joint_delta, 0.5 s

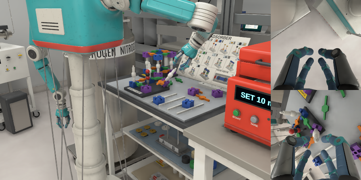R joints 36 67 -54 91 -68 68 -55, 398 -311 1016, -15 58 -80, -37 -79 -50, 39, tips 0 -26 123, 26 0 123, 0 26 123, -26 0 123. L joints -2 29 -71 50 -160 24 -36, 82 341 592, 0 0 -100, 0 -100 0, 20, tips 0 17 123, 17 0 123, 0 -17 123, -17 0 123. Torso joints 650. Base. Camera -755 -1005 1361, 71 62 -34, 64 -76 -4

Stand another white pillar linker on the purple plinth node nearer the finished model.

R481447473490455450516501t500500500i500500500m500499500r500500500 L500500500500500500500499t500500500i500500500m500500500r500500500 B500500500
